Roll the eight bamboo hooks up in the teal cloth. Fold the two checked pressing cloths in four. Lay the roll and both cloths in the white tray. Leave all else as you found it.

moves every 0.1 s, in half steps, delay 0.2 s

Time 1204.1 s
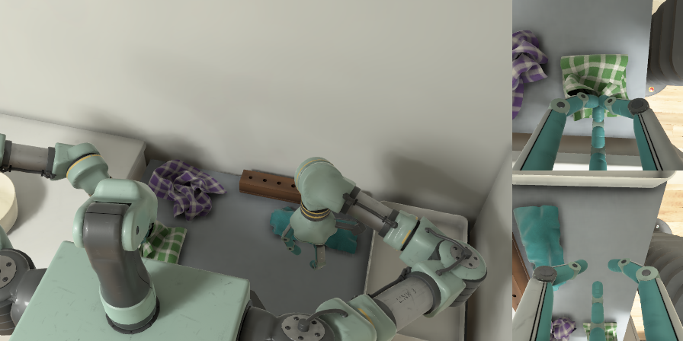C549 R527774430500600500431500427036t500474646i523513647m478513647e582725387 L434785448536593491529479407001t500509643i507497642m492497643e351700435

L482514501502498508500
L484514501502498508500
L486514499502500508500
L488512499502500508500
L488512499502500508500
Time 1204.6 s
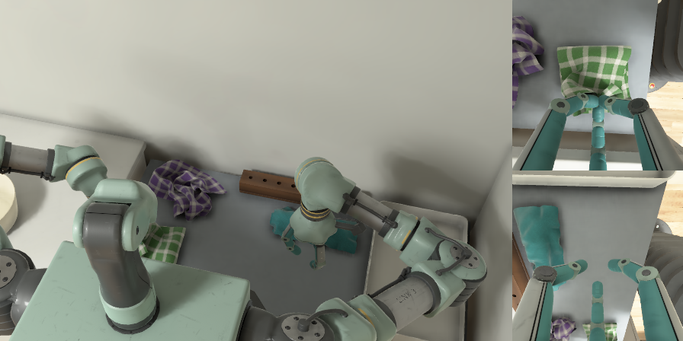C549 R527774430500600500431500427036t500474646i523513647m478513647e582725387 L430788449531595492531482407001t500509643i507498642m492497643e351701435

L488510499502498508500i477512482
L490510500502498508500
L492510500502498508500
L494508498502500508500
L496504498502500506500
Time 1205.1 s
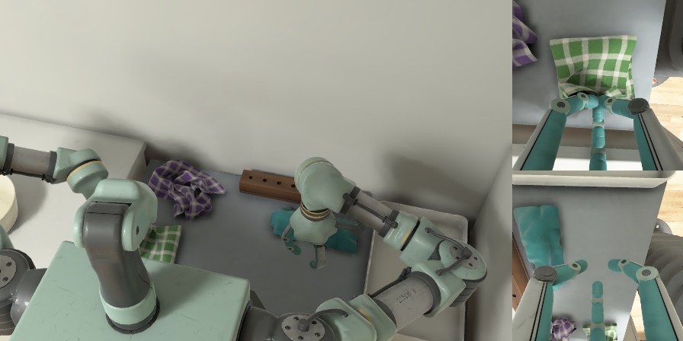C549 R527774430500600500431500427036t500474646i523513647m478513647e582725387 L428791449526596493533484407001t500509643i507498642m492497643e352701436

hold
L500498498
hold
hold
Li478511483
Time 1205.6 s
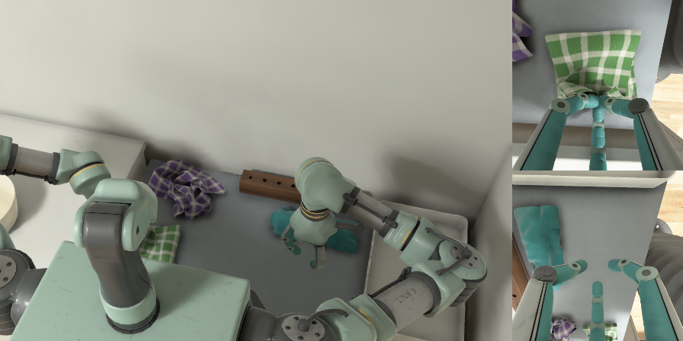C549 R527774430500600500431500427036t500474646i523513647m478513647e582725387 L427792449523597494533486407001t500509643i507498642m492497643e353701437

Lm523512482
Lt500485491i480510486m521511485
Lt500494497i491504495m511505494
Lt500509502i507494503m494495502
Lt500514503i513491504m488491503
Lt500516504i514489505m486490504
Lt500508502i509494503m491495503
Lt500502501i503498501m497498501
Lt500499500
L500496498502500502500
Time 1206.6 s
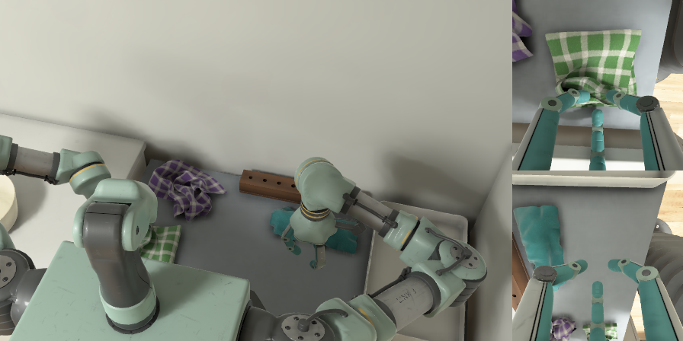C549 R527774430500600500431500427036t500474646i523513647m478513647e582725387 L427792449523597494533486407031t500524647i520488647m480488647e353701437

L498494498502500506500
L494490500504500508500t500501500i501500500m499500500
L492486500503500512500
L490484500503500512500t500502500i502499500m499499500
L492480500503500512500
L494478500
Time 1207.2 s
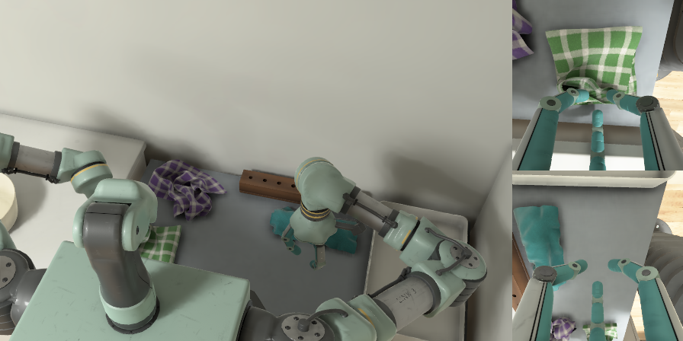C549 R527774430500600500431500427036t500474646i523513647m478513647e582725387 L426791449518598496534490406032t500524647i521488647m479488647e355699438

L498474500500502500500
L500470500498504496500
L504466502498506492500e492482494
L508460504498506490500e490476494
L510456504498506490500e492480494
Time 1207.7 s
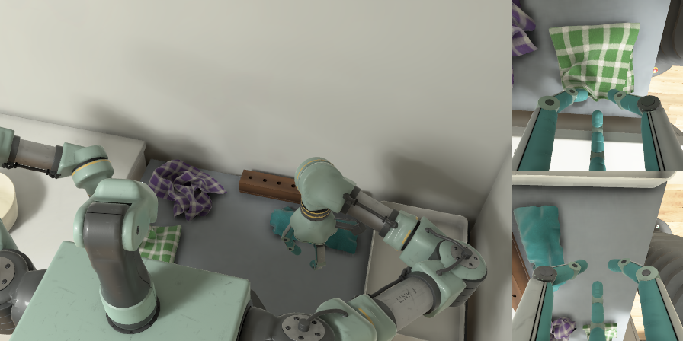C549 R527774430500600500431500427036t500474646i523513647m478513647e582725387 L425786450517598496532490406034t500525647i522487647m479487647e354696437

L512450507499506488500e490482492
L514448507499506488500
L514454507500506490500
hold
L504484500500502498500
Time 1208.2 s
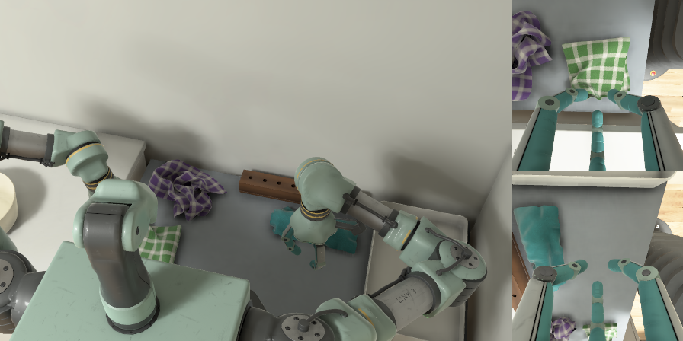C549 R527774430500600500431500427036t500474646i523513647m478513647e582725387 L428776452524597494527487405034t500525647i522487647m479487647e351692435

hold
hold
L500498498
hold
hold
hold
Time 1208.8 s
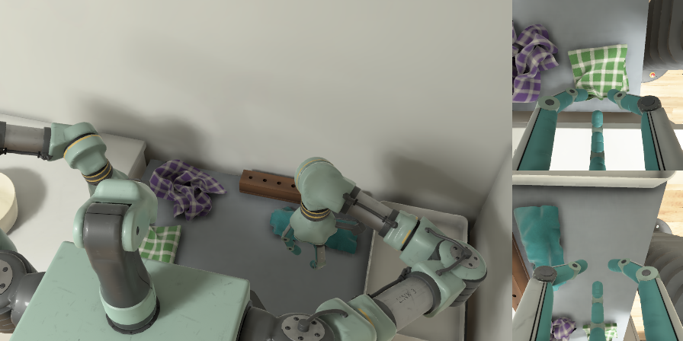C549 R527774430500600500431500427036t500474646i523513647m478513647e582725387 L428775452525597494527487404034t500525647i522487647m479487647e351691435

L500500498
hold
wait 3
L520512501502500508500
L538528506503500514500
L550540508505500522500
